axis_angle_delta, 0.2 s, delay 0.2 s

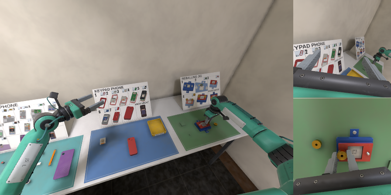R 592 -553 867, 0 -1 -100, -31 95 -1, 24. L 604 195 1167, 68 -73 -7, -72 -68 14, 110. Base. Camera 141 -14 1525, 77 -11 -63, -14 -99 0

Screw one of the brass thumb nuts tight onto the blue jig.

right position: -0.2 0.1 -0.1; rotation: 0.00 0.00 -1.00 52.5; gripper: 2.0
left position: -0.1 0.0 0.0; rotation: -0.56 -0.83 0.04 0.1
base: 0.0 0.0 0.0
